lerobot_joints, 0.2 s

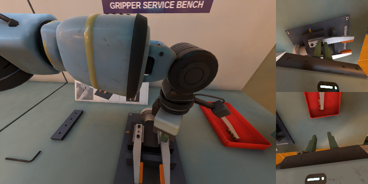R joints 155 76 -91 125 116 -111 53, 355 -358 154, -1 -1 -100, 1 -100 1, 36. L joints 151 1 -97 96 118 -81 151, 388 -80 100, 0 0 -100, -86 51 0, 9. Torso joints 331. Base. Head 0 35. Camera 226 0 369, 82 0 -57, 0 -100 0
{"right_j1.pos": 155.5, "right_j2.pos": 76.3, "right_j3.pos": -90.8, "right_j4.pos": 125.4, "right_j5.pos": 115.8, "right_j6.pos": -111.1, "right_j7.pos": 53.4, "right_grip.pos": 33, "left_j1.pos": 150.8, "left_j2.pos": 0.8, "left_j3.pos": -96.8, "left_j4.pos": 96.4, "left_j5.pos": 118.1, "left_j6.pos": -81.3, "left_j7.pos": 151.1, "left_grip.pos": 8, "t1.pos": 331.4, "forward.pos": 0.0, "left.pos": 0.0, "turn_left.pos": 0.0, "pan.pos": 0.1, "tilt.pos": 35.1}

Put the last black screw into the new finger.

{"right_j1.pos": 155.5, "right_j2.pos": 76.3, "right_j3.pos": -90.9, "right_j4.pos": 125.4, "right_j5.pos": 115.8, "right_j6.pos": -111.1, "right_j7.pos": 53.3, "right_grip.pos": 33, "left_j1.pos": 151.9, "left_j2.pos": 0.7, "left_j3.pos": -98.6, "left_j4.pos": 97.1, "left_j5.pos": 119.0, "left_j6.pos": -79.0, "left_j7.pos": 162.3, "left_grip.pos": 0, "t1.pos": 331.4, "forward.pos": 0.0, "left.pos": 0.2, "turn_left.pos": 0.0, "pan.pos": 0.1, "tilt.pos": 35.1}
